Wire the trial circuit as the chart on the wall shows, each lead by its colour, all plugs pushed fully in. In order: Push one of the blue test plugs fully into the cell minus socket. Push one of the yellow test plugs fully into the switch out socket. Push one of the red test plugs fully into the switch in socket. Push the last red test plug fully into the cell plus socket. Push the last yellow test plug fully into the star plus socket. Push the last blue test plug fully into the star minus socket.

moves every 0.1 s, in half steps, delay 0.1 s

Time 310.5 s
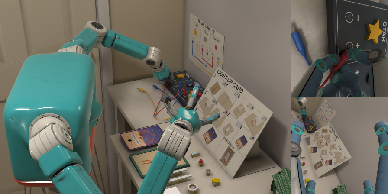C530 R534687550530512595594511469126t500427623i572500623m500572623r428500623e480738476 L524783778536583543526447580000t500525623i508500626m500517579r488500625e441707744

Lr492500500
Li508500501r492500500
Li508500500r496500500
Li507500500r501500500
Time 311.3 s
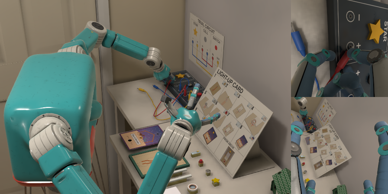C530 R534687550530512595594511469126t500427623i572500623m500572623r428500623e480738476 L524784778535583543526447581000t500525623i517500624m500517579r483500624e441707744

hold
hold
L497498499498502492500
L495498498496506484500
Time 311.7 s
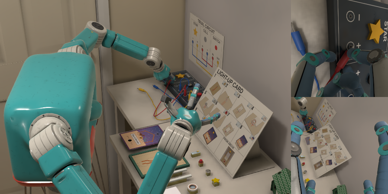C530 R534687550530512595594511469126t500427623i572500623m500572623r428500623e480738476 L524784778537582543525447581000t500525623i517500623m500517579r483500624e441707744

L492500498496508480500
L493500495497508477500
L493500495496508480500
L495500496496508484500
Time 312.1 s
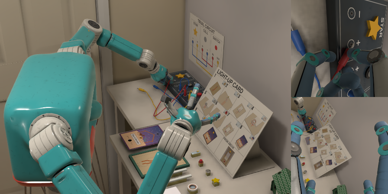C530 R534687550530512595594511469126t500427623i572500623m500572623r428500623e480738476 L523785777552577537522446581000t500525623i517500623m500517579r483500624e435705745

L496500497499504489500
hold
hold
hold
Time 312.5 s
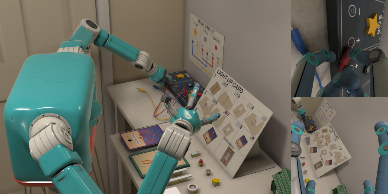C530 R534687550530512595594511469126t500427623i572500623m500572623r428500623e480738476 L523785777556575536521445581000t500525623i517500623m500517579r483500624e434705745

hold
Lr502500500
Lr505500500
hold
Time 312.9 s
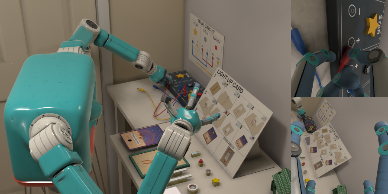C530 R534687550530512595594511469126t500427623i572500623m500572623r428500623e480738476 L523785776556575536521445581000t500525623i517500623m500517579r485500624e434705745

Lr505500499
Lr506500499
Lr506500498
hold
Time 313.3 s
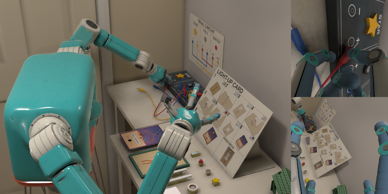C530 R534687550530512595594511469126t500427623i572500623m500572623r428500623e480738476 L523785776556575536521445581000t500525623i517500623m500517579r490500623e434705745

Lr502500498
Lr499500499
Lr495500501
Lr496500502
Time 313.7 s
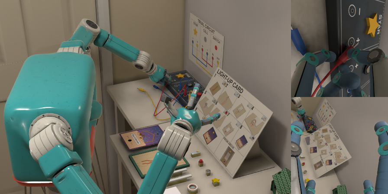C530 R534687550530512595594511469126t500427623i572500623m500572623r428500623e480738476 L523785777556575536521445581000t500525623i517500623m500517579r491500622e434705745

hold
hold
hold
hold
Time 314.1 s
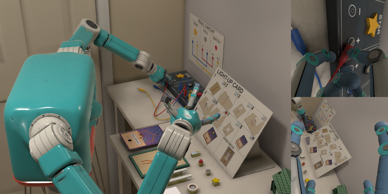C530 R534687550530512595594511469126t500427623i572500623m500572623r428500623e480738476 L523785777556575536521445581000t500525623i517500623m500517579r488500623e434705745

L500496500501492502500
L500496500502484504500
L502496499502478504500
L502496499502480504500
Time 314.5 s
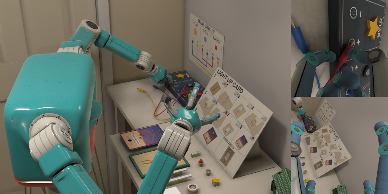C530 R534687550530512595594511469126t500427623i572500623m500572623r428500623e480738476 L523785777551575542514445582000t500525623i517500623m500517579r488500623e435707745

L502496499501488502500
L500498500
hold
hold
L498498501
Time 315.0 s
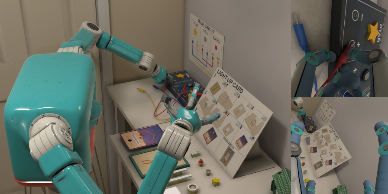C530 R534687550530512595594511469126t500427623i572500623m500572623r428500623e480738476 L523785777548576545510444583000t500525623i517500623m500517579r488500623e436708745

hold
hold
Li492500500r504500500
hold
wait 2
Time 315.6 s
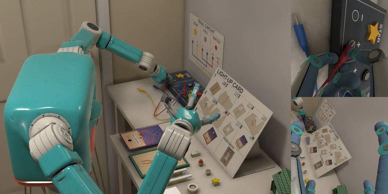C530 R534687550530512595594511469126t500427623i572500623m500572623r428500623e480738476 L523785777548576545510444583000t500525623i511500624m500517579r491500624e436708745

Li497500499
Li496500499r502500499
Li495500498r503500498
Li494500498r504500497
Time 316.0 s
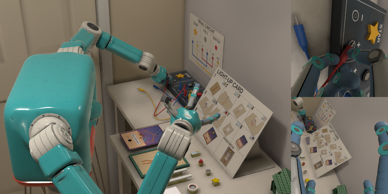C530 R534687550530512595594511469126t500427623i572500623m500572623r428500623e480738476 L523785777548576545510444583000t500525623i509500624m500517579r491500624e436708745

Li494500497r505500496
Li494500497r506500496
Li494500496
hold
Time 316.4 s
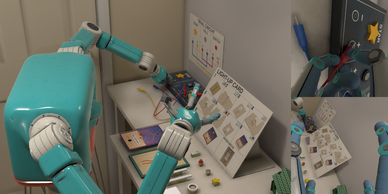C530 R534687550530512595594511469126t500427623i572500623m500572623r428500623e480738476 L523785777548576545510444583000t500525623i508500623m500517579r491500622e436708745

hold
L497494499
L497490499
L496484500
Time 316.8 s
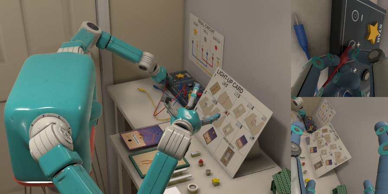C530 R534687550530512595594511469126t500427623i572500623m500572623r428500623e480738476 L523784777548576545510444582000t500525623i508500623m500517579r491500622e435707745

L495482498
L496484497
L497486499
hold
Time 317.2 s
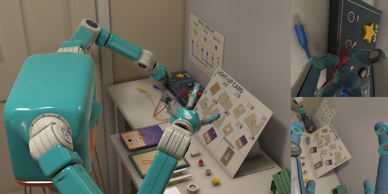C530 R534687550530512595594511469126t500427623i572500623m500572623r428500623e480738476 L522781777548576545510444582000t500525623i508500623m500517579r491500622e435704745

hold
hold
Li497500501r505500501
Li496500501r508500499
Li493500500r508500499
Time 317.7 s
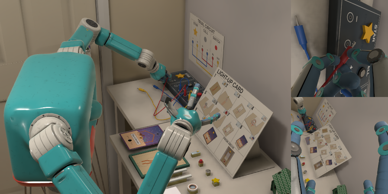C530 R534687550530512595594511469126t500427623i572500623m500572623r428500623e480738476 L522781777548576545510444582000t500525623i509500624m500517579r491500624e435704745

Li491500497r510500497
Li488500494r510500496
Li493500496r509500494
hold
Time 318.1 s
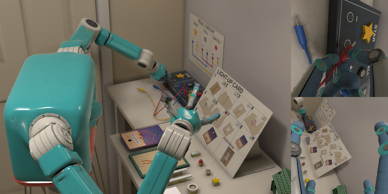C530 R534687550530512595594511469126t500427623i572500623m500572623r428500623e480738476 L522781777548576545510444583000t500525623i509500626m500517579r493500625e435704745

hold
hold
hold
L497496499497496499500
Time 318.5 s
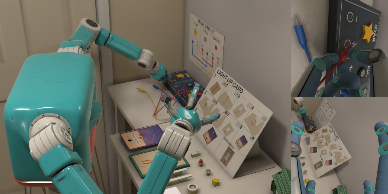C530 R534687550530512595594511469126t500427623i572500623m500572623r428500623e480738476 L522781777548576545510444583000t500525623i510500626m500517579r494500623e435704745

L497494499494494497500
L499490498489490492500
L499488498484484488500
L499488498481480485500
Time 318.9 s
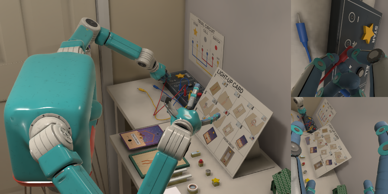C530 R534687550530512595594511469126t500427623i572500623m500572623r428500623e480738476 L522780776548576543503449586000t500525623i510500626m500517579r494500623e434703745

L499488498478478485500
L500484500477476483500
L499486498477476483500
L499486498477476483500
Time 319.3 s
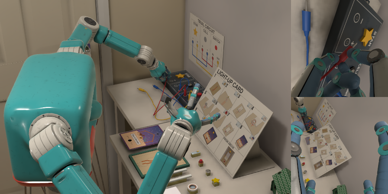C530 R534687550530512595594511469126t500427623i572500623m500572623r428500623e480738476 L522778776550577539483465592000t500525623i510500626m500517579r494500623e433701745

L499486498475476484500
L499484498477476483500
L499486498477476483500
L501488497476476481500
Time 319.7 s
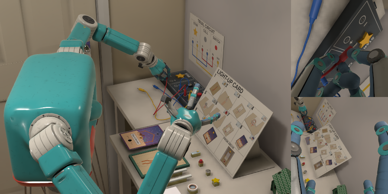C530 R534687550530512595594511469126t500427623i572500623m500572623r428500623e480738476 L522775775554577535463484592000t500525623i510500626m500517579r494500623e431699745

L502490499477476483500
L502492499477476483500
L504494498477476483500
L504496498475476484500
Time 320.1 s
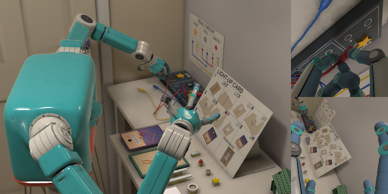C530 R534687550530512595594511469126t500427623i572500623m500572623r428500623e480738476 L523773775558575531447506585000t500525623i510500626m500517579r494500623e429699745

L504494500477478483500e496506500
L504494500477478483500
L504494498477476483500
L504496498477476483500
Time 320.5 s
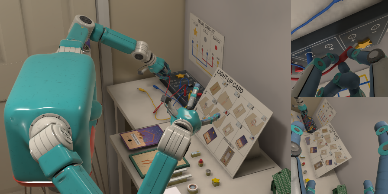C530 R534687550530512595594511469126t500427623i572500623m500572623r428500623e480738476 L524773774562573528436527572000t500525623i510500626m500517579r494500623e428701745

L504496498477476483500
L504494500477476483500
L506494499477476483500
L505494497476476481500
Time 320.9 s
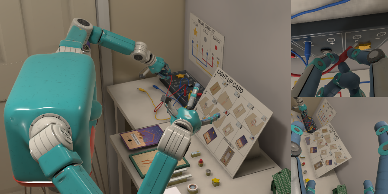C530 R534687550530512595594511469126t500427623i572500623m500572623r428500623e480738476 L526772774566570527429547553000t500525623i510500626m500517579r494500623e426705745

L504494498477476483500
L504496498477476483500
L504496498477476483500
L504496498477476483500
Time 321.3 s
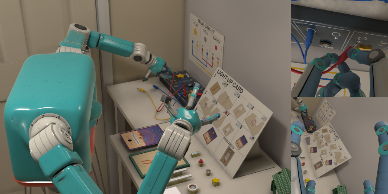C530 R534687550530512595594511469126t500427623i572500623m500572623r428500623e480738476 L527772774570566528429563530000t500525623i510500626m500517579r494500623e423712744

L506494499477476483500
L506494499477476483500
L505494497476478481500
L505496497477478483500
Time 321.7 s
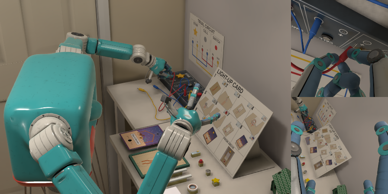C530 R534687550530512595594511469126t500427623i572500623m500572623r428500623e480738476 L528771774573561529435575506000t500525623i510500626m500517579r494500623e420721743

L505496497477476483500
L510498497477476483500
L510502497477476483500
L509502500478480485500
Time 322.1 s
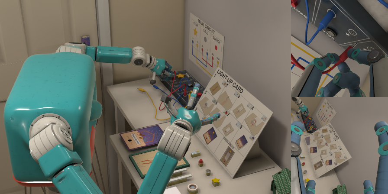C530 R534687550530512595594511469126t500427623i572500623m500572623r428500623e480738476 L530771773576557532446582482000t500525623i510500626m500517579r494500623e420731739

L509502500482482487500
L506502499488486491500
L504500498492492493500
hold
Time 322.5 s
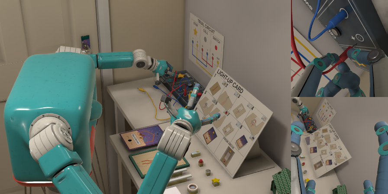C530 R534687550530512595594511469126t500427623i572500623m500572623r428500623e480738476 L531772773577554534456583466000t500525623i510500626m500517579r494500623e421738736

hold
L500498500
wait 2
L500500500500500504500
L500504500498498508500
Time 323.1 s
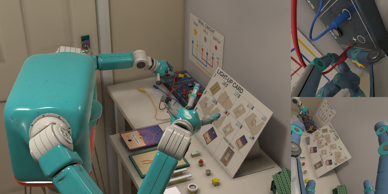C530 R534687550530512595594511469126t500427623i572500623m500572623r428500623e480738476 L532772773577554534457583465000t500525623i510500626m500517579r494500623e421737736

L500506500497498511500
L500508500498500508500
L500508500498500505500
L499508498
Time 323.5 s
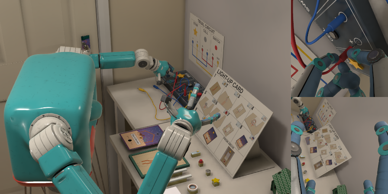C530 R534687550530512595594511469126t500427623i572500623m500572623r428500623e480738476 L532774773573560534452579463000t500525623i510500626m500517579r494500623e424736737

L499504498
L500502500
hold
L498502501
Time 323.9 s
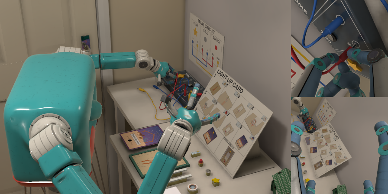C530 R534687550530512595594511469126t500427623i572500623m500572623r428500623e480738476 L532775773572560534452579463000t500525623i511500626m500517579r495500623e424737737

hold
hold
L501498502
L504494503
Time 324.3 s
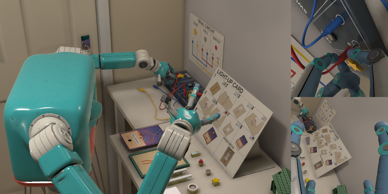C530 R534687550530512595594511469126t500427623i572500623m500572623r428500623e480738476 L532775773572560534452579463000t500525623i511500626m500517579r495500623e424737737

hold
L500494500
hold
hold
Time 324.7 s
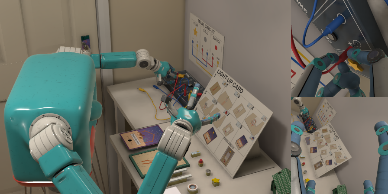C530 R534687550530512595594511469126t500427623i572500623m500572623r428500623e480738476 L532774773572560534451579462000t500525623i511500626m500517579r495500623e424736737

L499496503
L500496504
hold
L500500500
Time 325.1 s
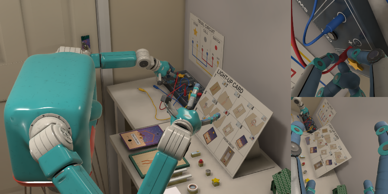C530 R534687550530512595594511469126t500427623i572500623m500572623r428500623e480738476 L533774774572560534451579462000t500525623i511500626m500517579r495500623e424736737

L500504500
L500508500
hold
L497500499
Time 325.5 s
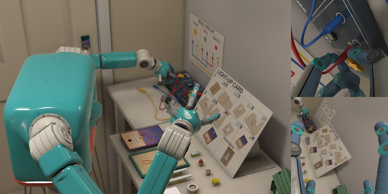C530 R534687550530512595594511469126t500427623i572500623m500572623r428500623e480738476 L533775774572560534452579462000t500525623i511500626m500517579r495500623e425737737

hold
hold
hold
L498504501
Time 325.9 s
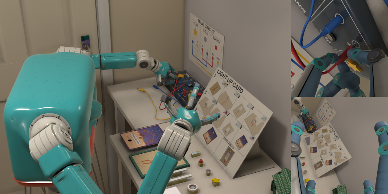C530 R534687550530512595594511469126t500427623i572500623m500572623r428500623e480738476 L533775774572560534452579463000t500525623i511500626m500517579r495500623e425737737

L497508499
L497512499
L496514500
L496512500r497500501
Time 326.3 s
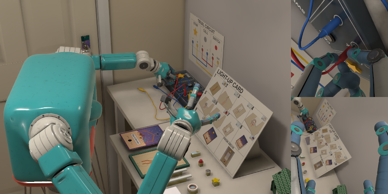C530 R534687550530512595594511469126t500427623i572500623m500572623r428500623e480738476 L532777774573560534452579463000t500525623i511500626m500517579r495500623e425738736

Lr496500501
Lr495500501
Li494500497
Lr501500499
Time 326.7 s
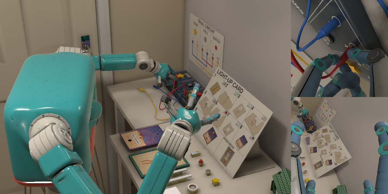C530 R534687550530512595594511469126t500427623i572500623m500572623r428500623e480738476 L532777774573560534452579463000t500525623i507500625m500517579r490500624e424738736

Lr505500499
L498506501
L499510498
L501514497
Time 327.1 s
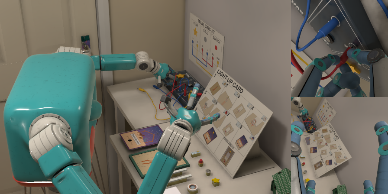C530 R534687550530512595594511469126t500427623i572500623m500572623r428500623e480738476 L532777774573560534452580463000t500525623i508500625m500517579r491500624e424738736

L501522497
L499528498r506500498
L496530497499500503500r507500497
L498518501r511500494
